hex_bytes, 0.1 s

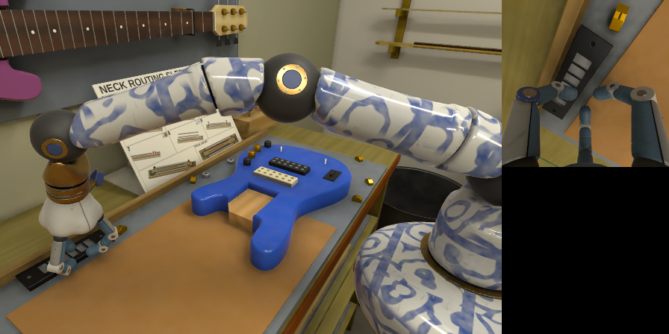R -302 427 464, -16 98 11, 82 19 -54, 27, tips 0 -22 133, 18 11 133, -19 10 133. Base. Camera 459, 1 45 89, 100 -3 0

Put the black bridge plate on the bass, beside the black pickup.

8077F0807800800800CF4800800800800800800800800800800800800
